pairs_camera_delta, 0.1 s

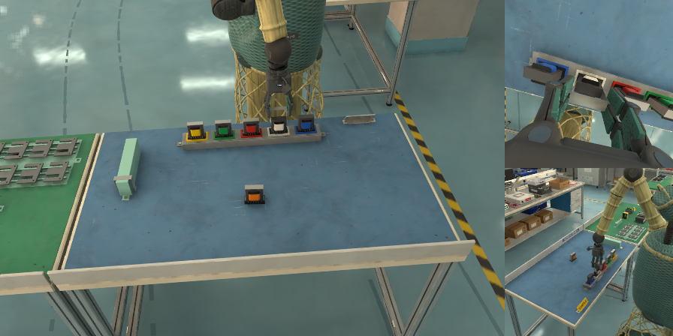R 93 -207 1485, 5 71 70, -100 8 -1, 59. Base. Camera 1027, -4 -71 -70

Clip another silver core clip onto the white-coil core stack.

position x=+1 y=+14 z=+13 grip=-10 | base forward=+0 left=+0 turn_left=+0.0
